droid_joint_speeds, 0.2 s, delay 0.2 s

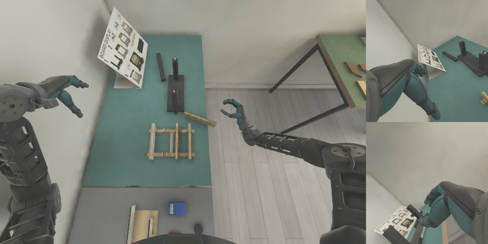R joints 61 46 -124 73 -92 -65 -103, 572 -229 128, 38 93 1, 91 -37 19, 38, tips 15 20 124, 21 73 125, 4 73 125, -12 73 121. L joints 16 39 12 130 40 -104 23, 472 358 370, 6 -5 -100, -99 -9 -6, 96, tips 15 12 123, 21 -106 124, 4 -106 125, -13 -107 122. Torso joints 411. Base. Camera 217 0 790, 37 0 -93, 0 -100 0

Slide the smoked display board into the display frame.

[0.00, 0.02, -0.01, 0.03, -0.01, 0.00, -0.01, 0.60, 0.000, 0.000, 0.000, 0.000, 0.000, 0.000, 0.000, 0.000, 0.000, 0.000, 0.000, 0.000, -0.02, -0.01, 0.01, 0.02, 0.00, -0.01, 0.01, 0.00, 0.000, 0.000, 0.000, 0.000, 0.000, 0.000, 0.000, 0.000, 0.000, 0.000, 0.000, 0.000, 0.000, 0.135, 0.000, 0.00]
